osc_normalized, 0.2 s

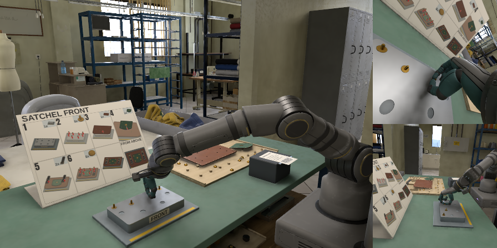R 478 389 33, 7 -2 -100, 93 -35 7, 0, tips 15 30 90, 16 46 92, 5 36 57. Base. Camera -163 855 450, 70 -68 -24, -70 -72 -1

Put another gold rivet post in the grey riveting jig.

[0.000, 0.000, 0.000, 0.000, 0.000, 0.000, 0.97, -0.001, -0.013, 0.001, -0.003, 0.011, 0.001, 0.000, 0.000, 0.000, 0.000, 0.000, 0.000]
